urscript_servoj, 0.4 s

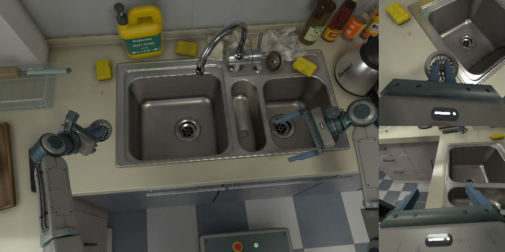R joints 8 -4 92 58 -101 95, 482 -34 963, -11 86 -50, 99 12 0, 110. L joints 9 42 66 81 -60 112, 585 537 898, 52 -42 -74, -62 -78 0, 11. Torso joints 928. Camera 216 277 1798, 37 -3 -93, -8 -100 0
servoj([0.1327, -0.0621, 1.6120, 1.0066, -1.7648, 1.6609]) # right
rq_move(0) # right
servoj([0.1581, 0.7246, 1.1457, 1.4076, -1.0427, 1.9478]) # left
rq_move(230) # left
set_torso([0.928])

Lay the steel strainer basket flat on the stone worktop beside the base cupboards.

servoj([0.1317, -0.0609, 1.6135, 1.0086, -1.7650, 1.6609]) # right
servoj([0.3383, 0.6896, 0.7538, 1.4517, -1.0384, 1.6944]) # left
rq_move(255) # left
